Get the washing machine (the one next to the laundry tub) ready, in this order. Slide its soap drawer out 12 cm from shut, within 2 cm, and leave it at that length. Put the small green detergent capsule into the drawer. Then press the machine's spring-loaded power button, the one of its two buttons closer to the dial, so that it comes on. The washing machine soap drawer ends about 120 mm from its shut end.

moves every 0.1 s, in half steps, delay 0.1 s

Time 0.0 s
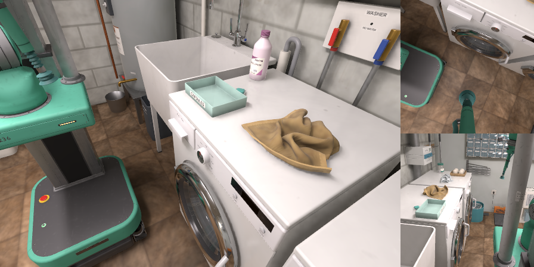C539 R432539341515599505588489454040e352447403

hold
R504506506502502494500
R510518512508504484500
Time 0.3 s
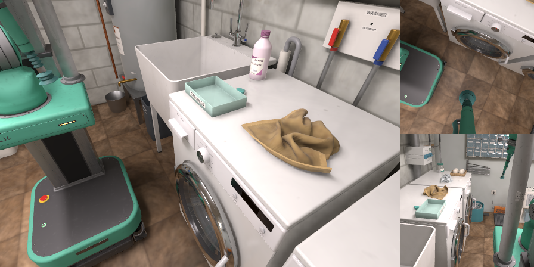C539 R433539341516599505588488454040e352447403

R516526521513504477500
R521530523517506472500
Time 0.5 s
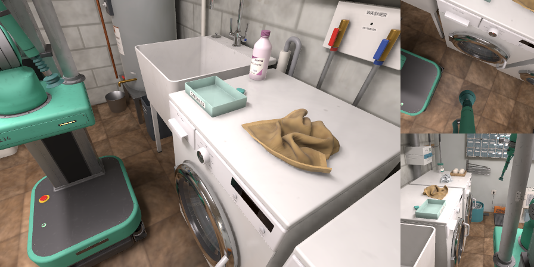C539 R434541343523597509586484452040e351447404

R524536526520508471500
R524536526522508472500
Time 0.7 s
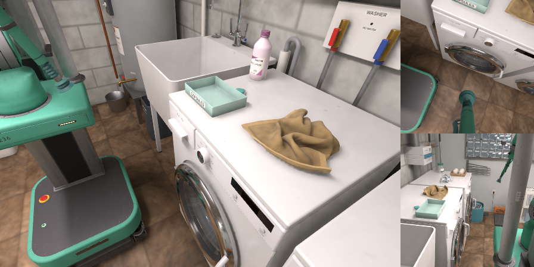C539 R436545346533593515583479449040e351448405

R525538529522506472500
R525538529523506473500
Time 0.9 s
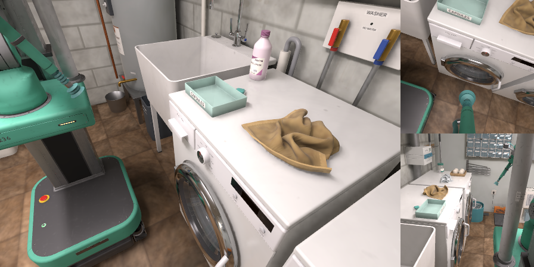C539 R439549349542588521579475444040e351449405

R525538529525506473500
R527538530525506473500
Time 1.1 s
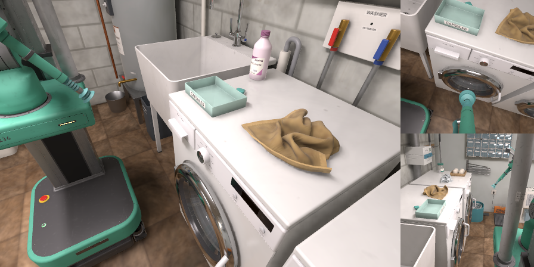C539 R442554353551581528575473440040e352449403

R527538530527506474500
R527540530528504477500
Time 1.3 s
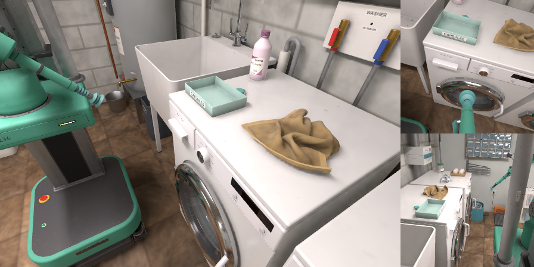C539 R445558356560573534571472436040e355451399

R529544530528504477500
R529546535529504479500
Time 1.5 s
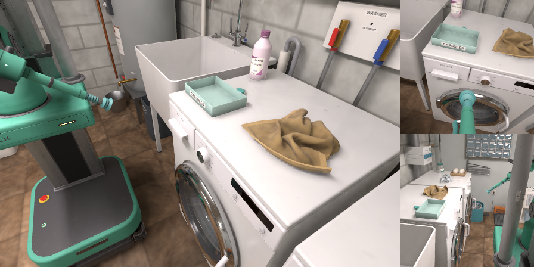C539 R448563359566563541568473432040e358452393

R532548538529506479500
R537554542531506480500
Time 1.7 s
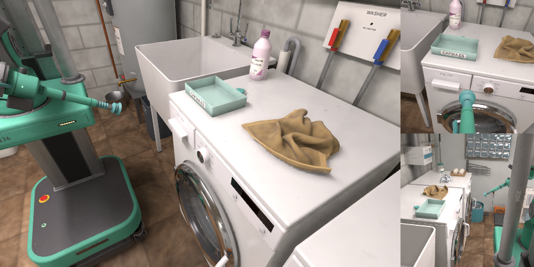C539 R451568363571553547565476428040e363456385

R541562548531506482500
R546568552530508484500
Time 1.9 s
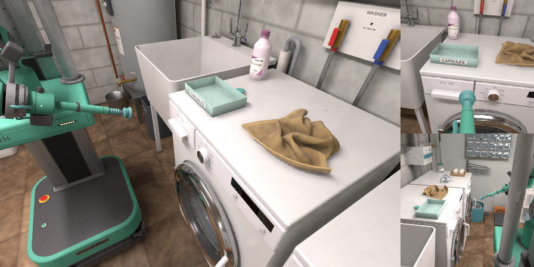C539 R456574368575542551562481424040e368461377

R548572555527510485500
R548574555524510488500
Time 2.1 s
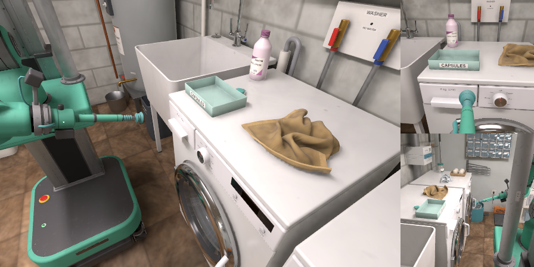C539 R461582374579532553559486421040e376468368

R548572555523510490500
R546568554523512490500
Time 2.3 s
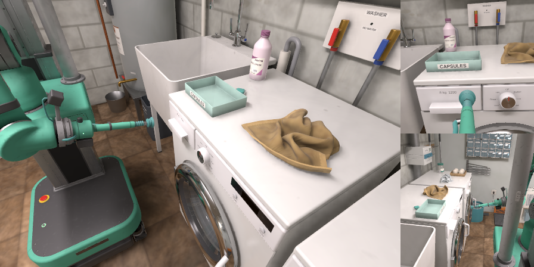C539 R466591380581524553556491418040e384478362

R540562547519512490500
R532550538516508491500
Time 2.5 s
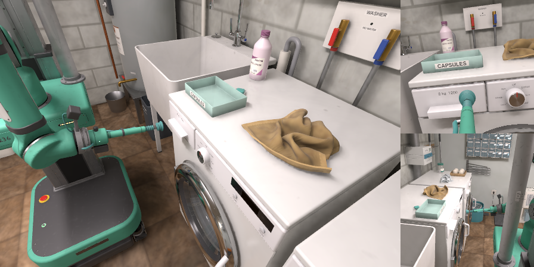C539 R471598386584516552553497415040e393488359

R520532525510506495500
R508512512
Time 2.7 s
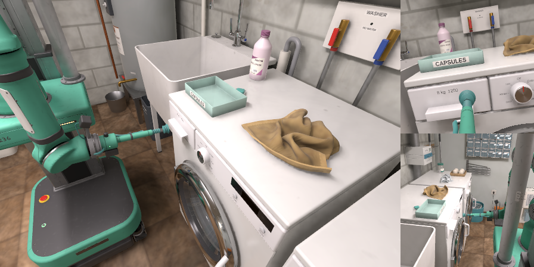C539 R475604390586511550551500414040e400498358

hold
hold
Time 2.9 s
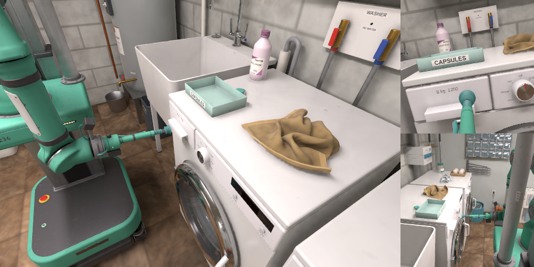C539 R475604390586511549550500413040e402501359

hold
hold
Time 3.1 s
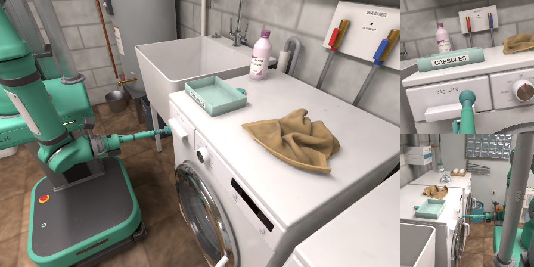C539 R475604390586511549550500413040e402500359

hold
R498496499
hold
R498496499
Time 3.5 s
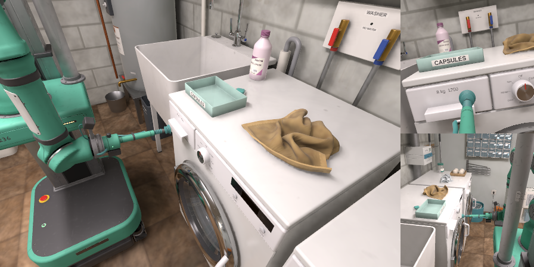C539 R475604390586511549550500413040e401500359

hold
hold
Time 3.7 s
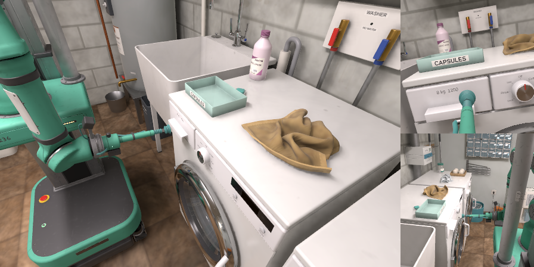C539 R475604390586511549550500413040e401500359

R516502508
R535508516
R545510522
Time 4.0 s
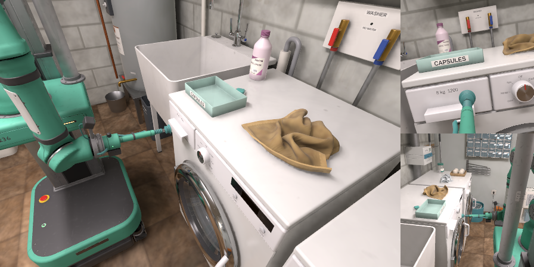C539 R476604391586511549550500413040e402500360

R545510522501500498460
R540510518
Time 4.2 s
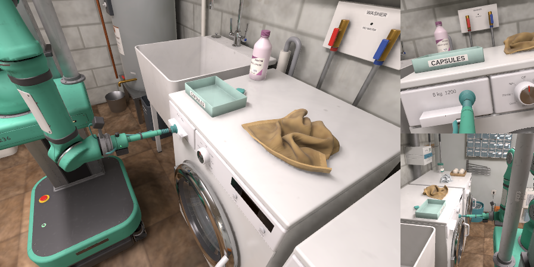C539 R483606394586511550550500413040e408503363

R531508514
R523506513
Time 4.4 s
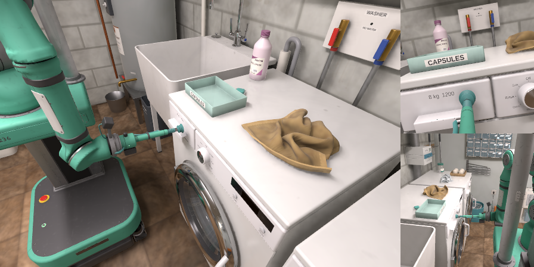C539 R486607395586510550550500413040e409504364

R517504511
hold
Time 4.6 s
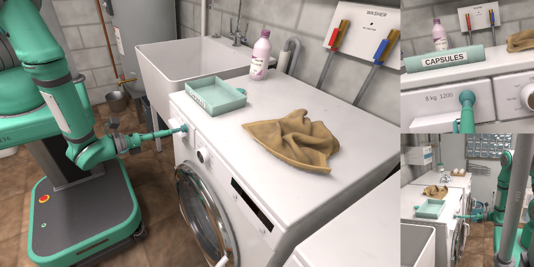C539 R489608397586510550550500413000e411505366

hold
R490498494
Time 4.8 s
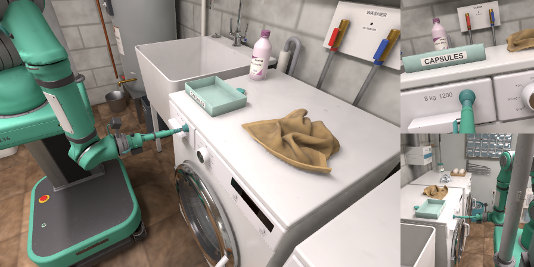C539 R489608397586510550550500413000e412505366

R474498484499500502500
R451498472
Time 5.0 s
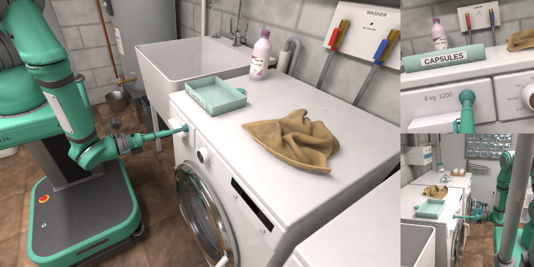C539 R489608397586510550550500413000e412505366

R438498466
R436498465
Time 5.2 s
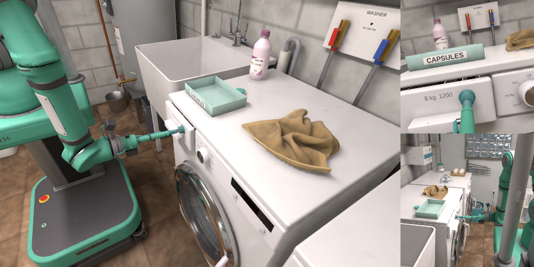C539 R484608394586510550550500413000e409505363

R436498465
R438498466
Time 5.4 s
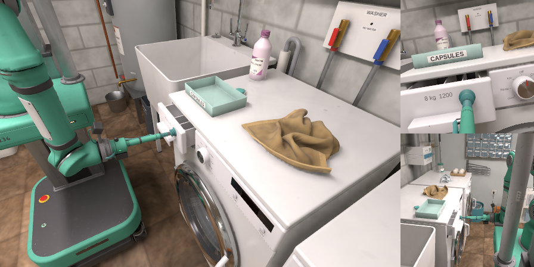C539 R477608390586510550550500413000e404505359

R444498468
R454498474
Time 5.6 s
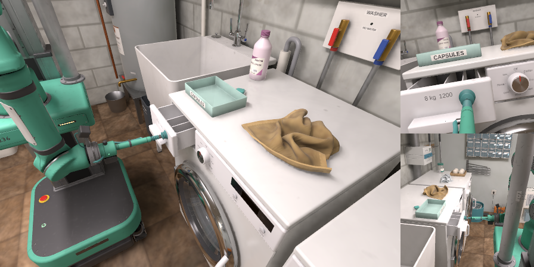C539 R471608387586510550550500413000e399505354

R469498481500500500530
R485498490
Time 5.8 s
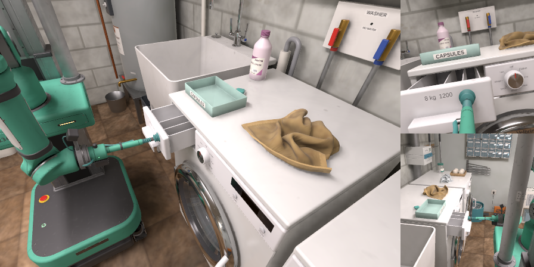C539 R465608384586510550550500413000e395505351

hold
hold
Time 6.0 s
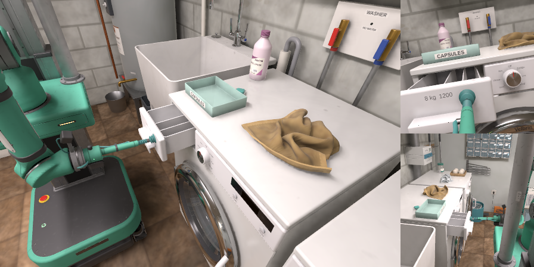C539 R463608382586510550550500413000e394505349

hold
hold
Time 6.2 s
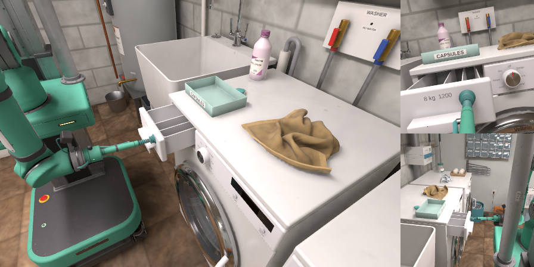C539 R464608382586510550550500413040e393505349

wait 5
R497500501
hold
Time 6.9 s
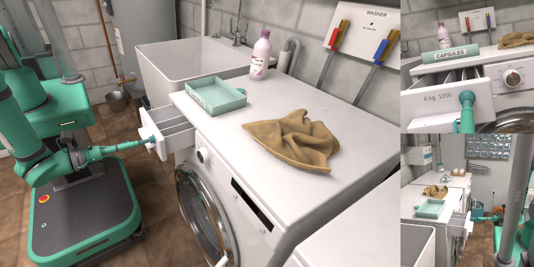C539 R464608382586510550550500413040e393504349

hold
hold
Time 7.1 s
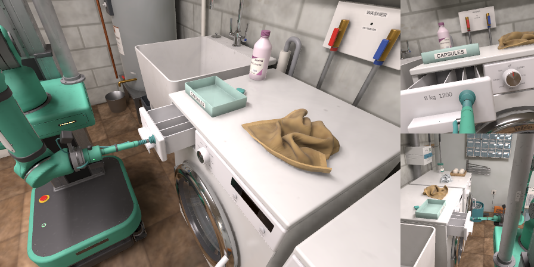C539 R463608382586510550550500413040e393505349

R484482492497502501500
R472464485495502502500
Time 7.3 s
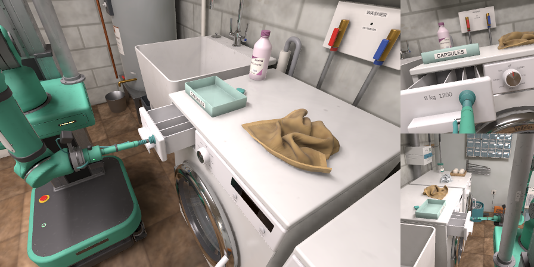C539 R463608382586510550550500413040e393505349

R476446491487502506500
R490434498479502509500
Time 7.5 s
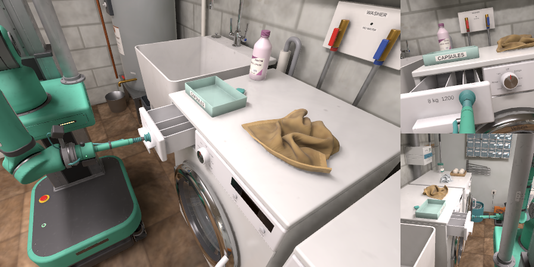C539 R460604380587513548549498413040e390500350

R509424510479494509500
R533422526484482507500
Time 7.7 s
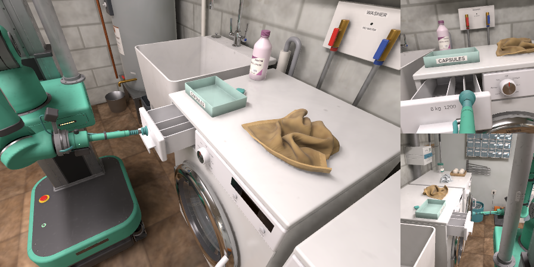C539 R459596380586520546548492413040e385488356

R555424536492472503500
R568432546500464500500
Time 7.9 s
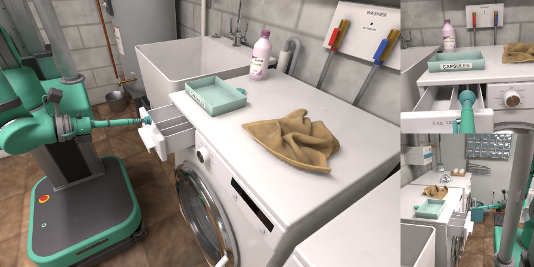C539 R464587384582525552555489417040e383478364

R576444548500464500500
R581452552496466500500
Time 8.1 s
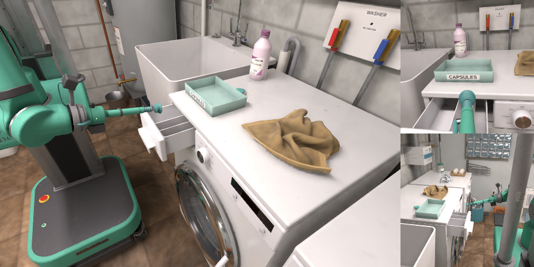C539 R472581389574525562566490426040e386474368

R582456555487470501500
R582464555479474505500
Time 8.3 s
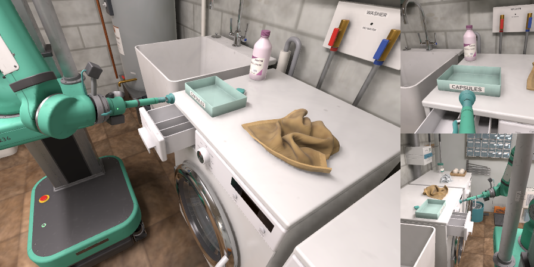C539 R481576395565528570575488435040e390473371

R578472554473478504500
R571480549468484505500
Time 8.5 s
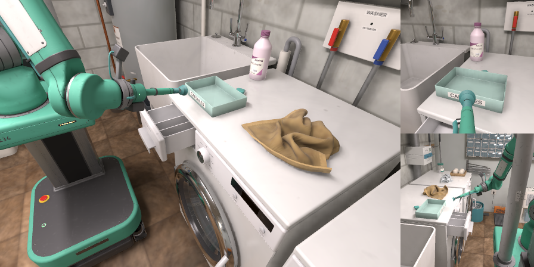C539 R492572403556538574582483446040e395470378

R563484542464488503500
R557488537463490503500
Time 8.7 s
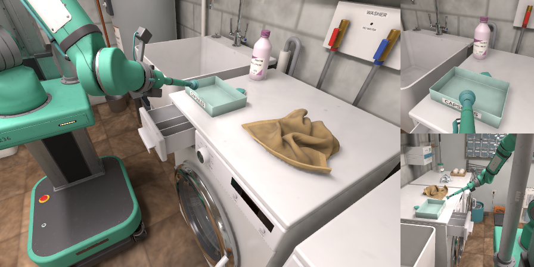C539 R498571407553546572585479451040e396468381

R551492535463492503500
R545496532464494503500
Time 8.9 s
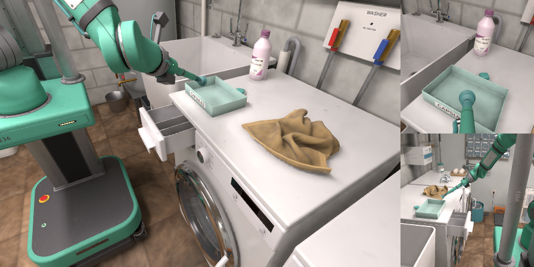C539 R504570411549556566587473458040e396466385

R544496530464494503500
R541498527463496503500
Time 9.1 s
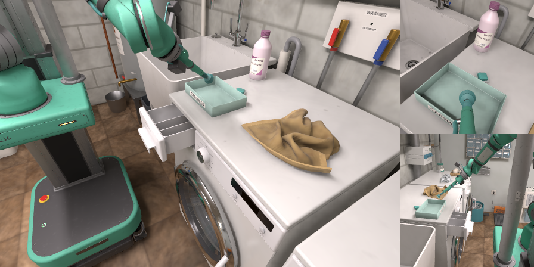C539 R509570415547565560588469464040e397464390

R539498526463496503500
R539498526463496503500
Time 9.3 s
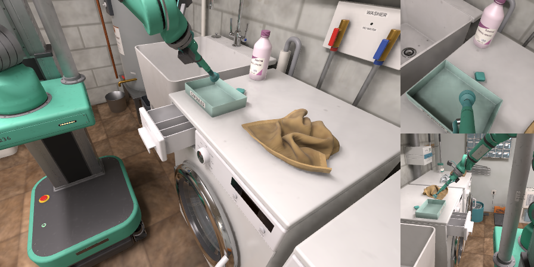C539 R514570418545573551589465471040e398463394

R537498525463496503500
R536498524463496503500
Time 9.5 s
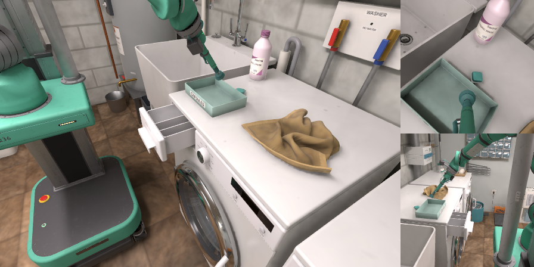C539 R518570421544580541590463478040e400463397

R534500524464496503500
R534502522464496503500
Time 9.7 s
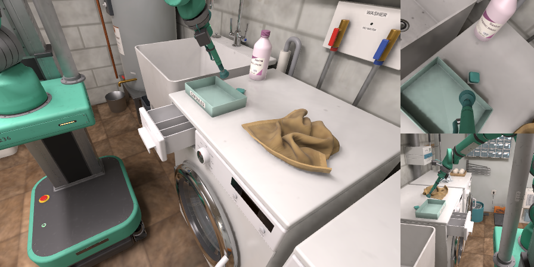C539 R522570423542586530591461485040e402463402

R531502520465498502500
R526500516470498501500
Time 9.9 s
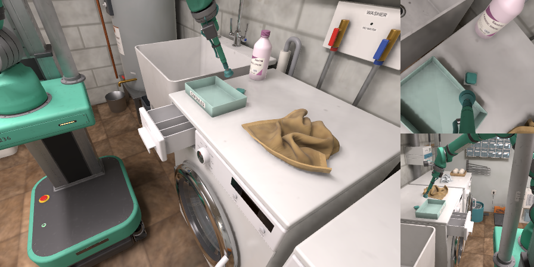C539 R526570426540590519591460491040e406464406

R519498512477498500500
hold
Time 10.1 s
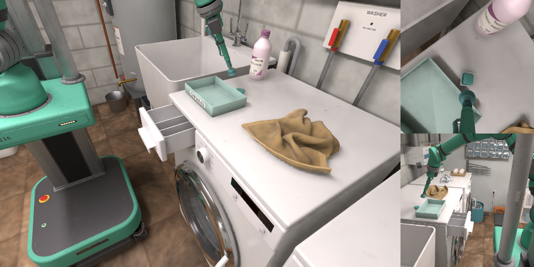C539 R529571428540591509592460496040e408465410

R500496500
R499496497500500500500
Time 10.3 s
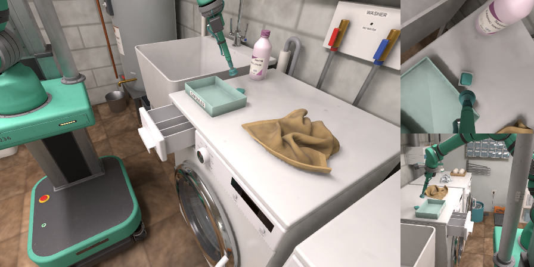C539 R530571428540591507591460497040e409466411

hold
hold
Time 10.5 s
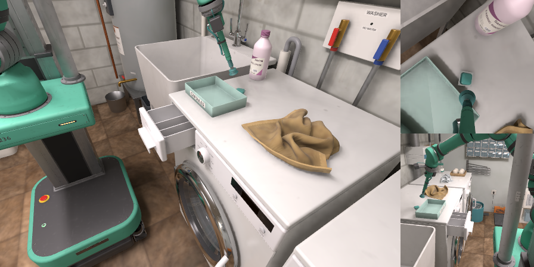C539 R530571428540591507592460498040e409466411

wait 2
R496496499
R497496497
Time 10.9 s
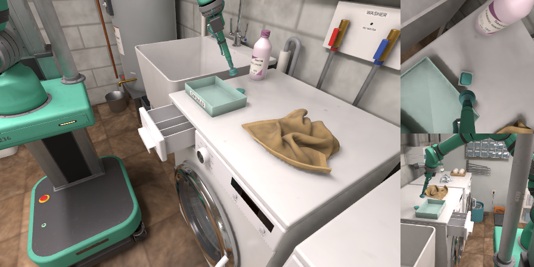C539 R530571428540591507592460498040e409466411

hold
hold
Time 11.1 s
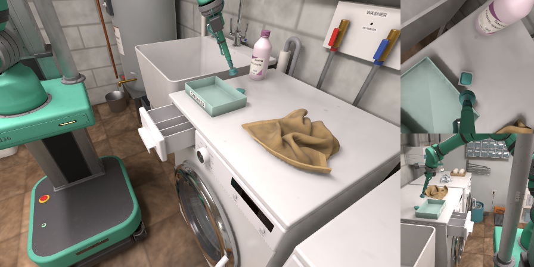C539 R529570428540591507592460498040e409466411

R498498499
hold
R506514507499500508500
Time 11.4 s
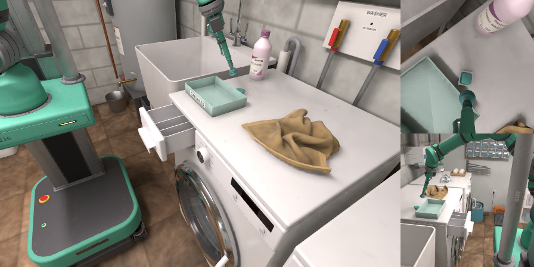C539 R530570428540591507592460498040e409466411

R518532515498500516500
R526546521497500520500
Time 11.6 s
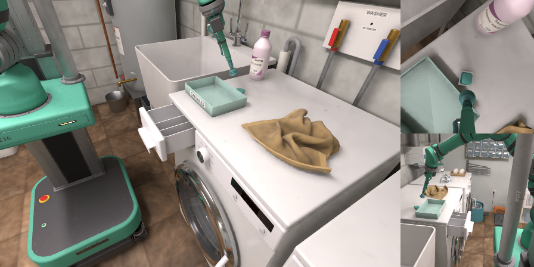C539 R530571429538592506592462498040e411468412

R526546521497500520500
R523546518497500518460
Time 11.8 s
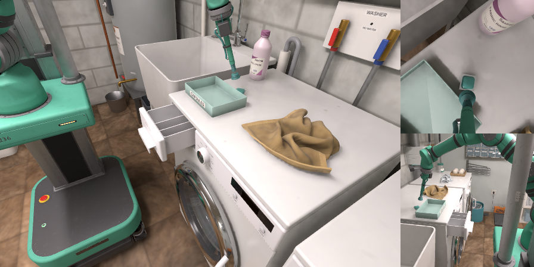C539 R533577431531595505595469498040e419474414

R520546514499500515500
R515540510499500508500
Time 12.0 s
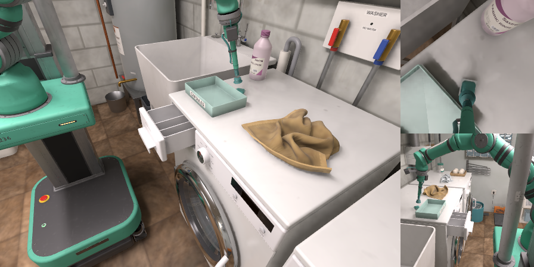C539 R536582433523597504597477499040e426481416

R509534505499500504500
R504522501
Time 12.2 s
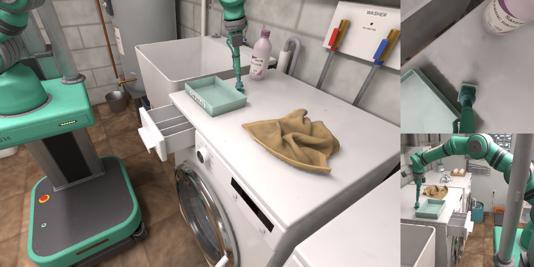C539 R538588435519598503598481499000e432489417

hold
hold
